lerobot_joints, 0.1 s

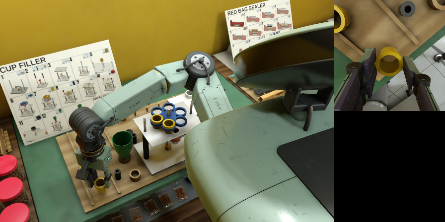R joints 12 107 -85 121 -73 86 -33, 483 312 81, 0 0 -100, -62 -79 0, 37. Torso joints 617. Base. Camera -91 338 864, 68 -29 -67, -38 -93 2
{"j1.pos": 12.2, "j2.pos": 107.1, "j3.pos": -84.7, "j4.pos": 121.3, "j5.pos": -72.8, "j6.pos": 85.8, "j7.pos": -32.8, "grip.pos": 31, "t1.pos": 616.6, "forward.pos": 0.0, "left.pos": 0.0, "turn_left.pos": 0.0}

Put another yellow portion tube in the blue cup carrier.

{"j1.pos": 15.7, "j2.pos": 109.7, "j3.pos": -78.6, "j4.pos": 120.8, "j5.pos": -67.5, "j6.pos": 89.2, "j7.pos": -28.9, "grip.pos": 29, "t1.pos": 616.8, "forward.pos": 0.0, "left.pos": 0.0, "turn_left.pos": 0.0}
